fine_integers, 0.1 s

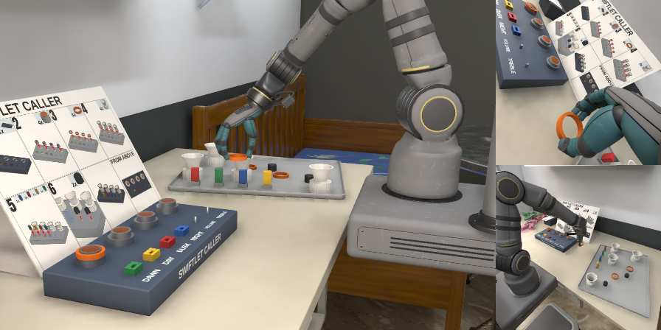R 455 -48 126, 0 0 -100, 87 49 0, 37, tips 13 14 104, 20 64 106, 5 64 105. Base. Camera 73 1064 395, 30 -92 -24, -95 -31 1
45487,-4832,12611,-15778,-27142,24,3743,1267,1364,10427,1996,6353,10570,522,6382,10498,0,0,0

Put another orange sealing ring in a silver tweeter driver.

47461,3247,12692,-15755,-27156,-41,2293,1361,2471,10246,1908,5604,10466,517,5979,10423,2,17,0
